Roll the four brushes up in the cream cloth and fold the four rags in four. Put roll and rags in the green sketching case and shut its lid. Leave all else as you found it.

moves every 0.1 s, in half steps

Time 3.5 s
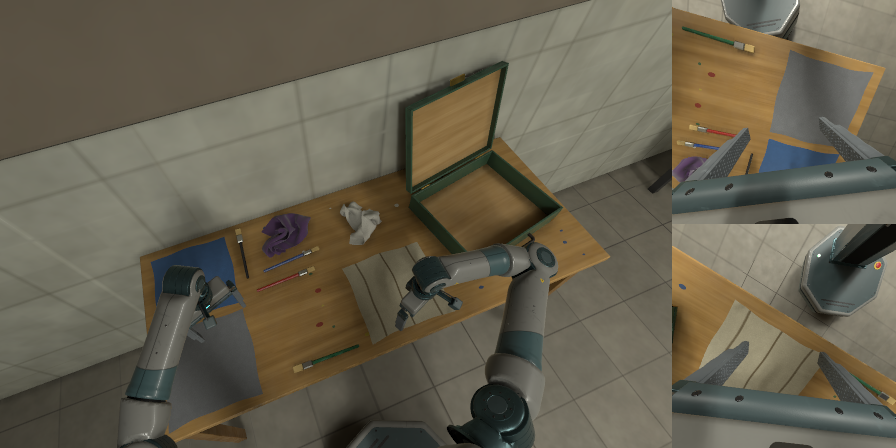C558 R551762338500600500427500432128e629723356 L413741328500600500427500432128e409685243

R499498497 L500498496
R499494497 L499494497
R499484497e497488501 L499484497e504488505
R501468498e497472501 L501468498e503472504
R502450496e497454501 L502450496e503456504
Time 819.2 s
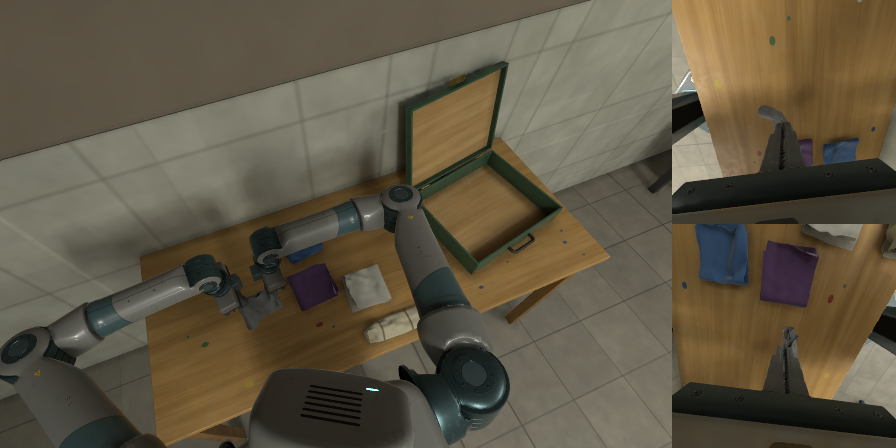C558 R443744351483599498545506411005e536678374 L425744342508599511455494589004e350672288

R507402495504486502500 L511402488505486503500
R507414495504488502500 L509414487504488502500
R505430496 L508430490504490502500
R504454497502494501500 L507454492
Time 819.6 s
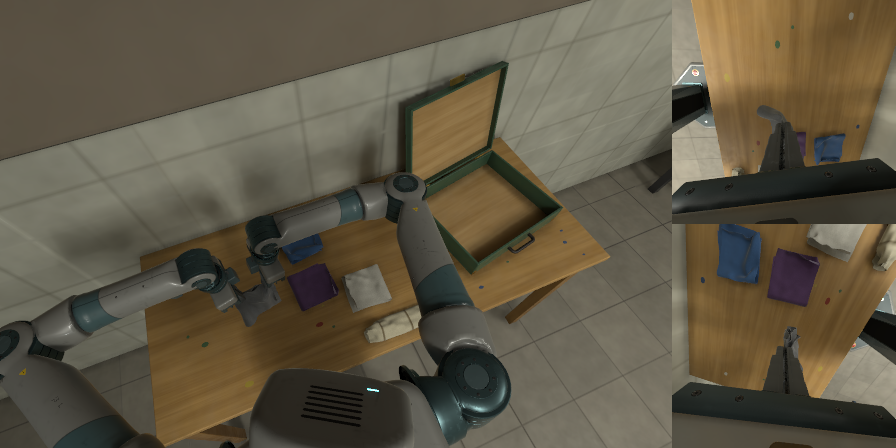C558 R444731351482598499550508414005e537669376 L426730341506599514449491585004e349663289

hold
hold
hold
hold
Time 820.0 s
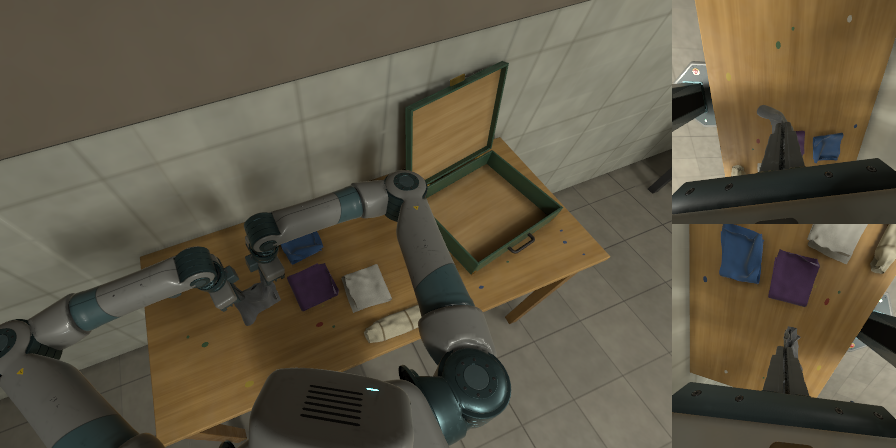C558 R444729351482598499551508414005e537668376 L427729341506599514448491585004e349661289

hold
hold
B500498500
B500494500
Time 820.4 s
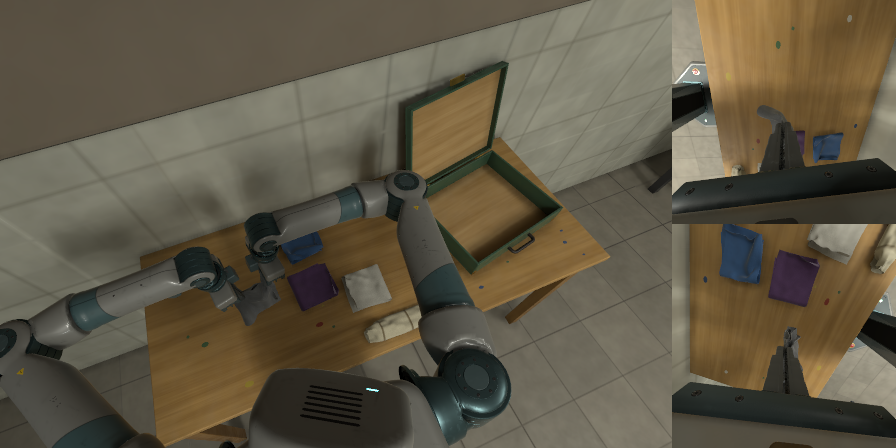C558 R444729351482598499551508414005e537667376 L427729341506599514448491585004e350661289

B500488500
B501481500
B501474500
L506498501499500502500 B501468500
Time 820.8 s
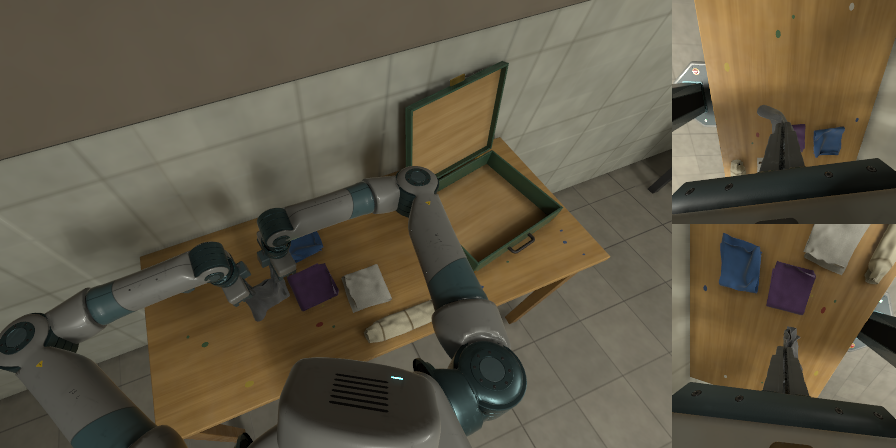C558 R453729355482598499551508414005e545667379 L436729344506599514448491585004e357661292

B501463499
B502458499
B502453500
B502448500
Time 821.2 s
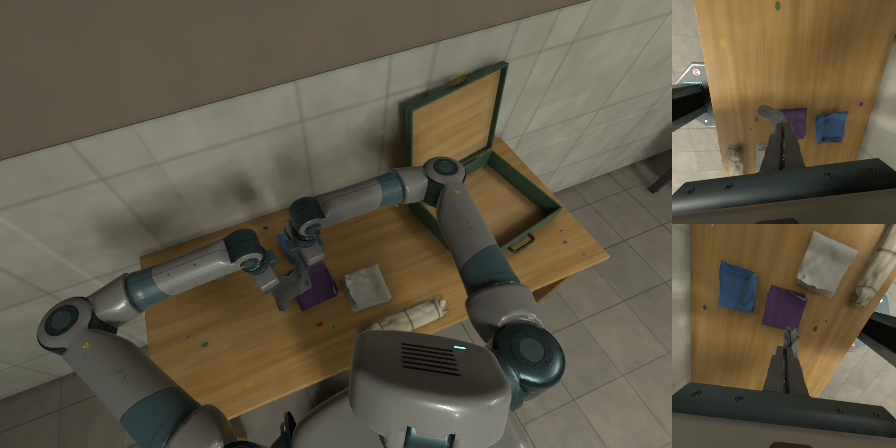C558 R470729362482598499551508414005e561668386 L453729352506599514448491585004e374661299

B501443499
B502440499
B502436499
B502433499
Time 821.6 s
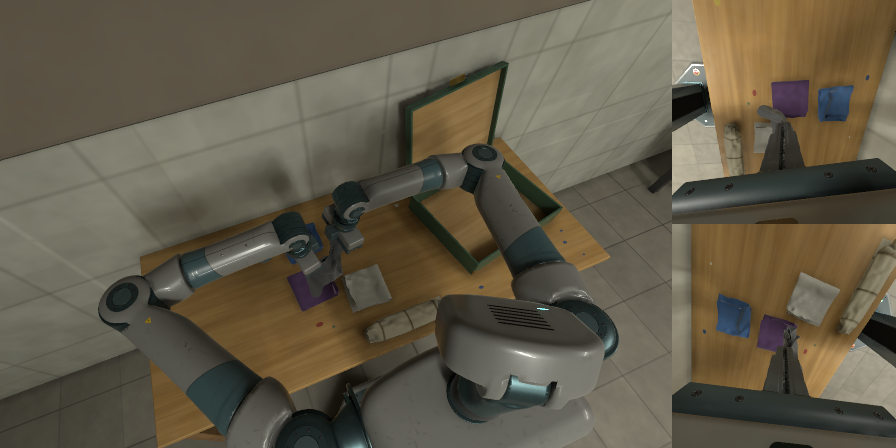C558 R496729372482598499550508414005e586667396 L479729362506599514449491585004e398661310

B502431500
B503430500
B502428499
B502427499
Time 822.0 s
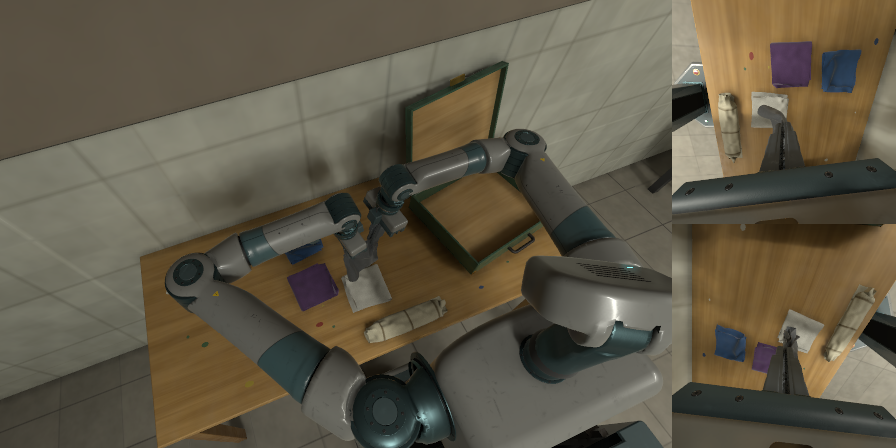C558 R525729384482598499550508414005e614668407 L507729374506599513449492585004e427661321

B502427499
B502427499
B502428499
B503430499
